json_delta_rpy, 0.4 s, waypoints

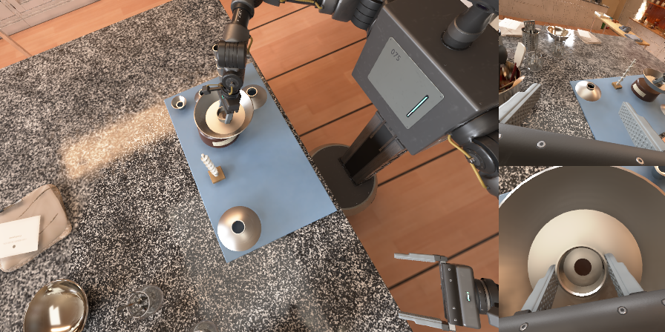R 598 -299 174, 33 -2 -94, -4 -100 0, 63. L 421 431 405, 80 -47 -38, -48 -87 7, 110. Camera 655 245 1031, -6 -33 -94, -91 41 -8

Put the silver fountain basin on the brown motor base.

{"right": {"position": {"x": 37.4, "y": -33.3, "z": -11.8}, "rotation": {"roll": -0.3, "pitch": -0.1, "yaw": -4.5}, "grip": 0.48}, "left": {"position": {"x": 0.1, "y": 0.1, "z": -0.3}, "rotation": {"roll": 0.0, "pitch": 0.0, "yaw": -0.1}}}
